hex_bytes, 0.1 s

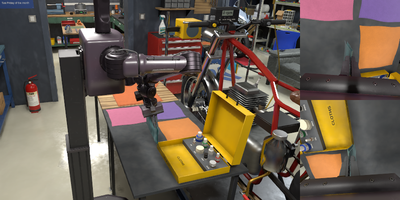R 48 734 1261, 22 98 5, -95 22 -22, 3. L 1 734 1461, 21 98 5, 95 -21 22, 2. Base. Camera 897, 1 42 91, 100 -2 0

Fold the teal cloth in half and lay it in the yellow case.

89C79F8158137FB7F1F337618578137EE8097F1FFF800800800
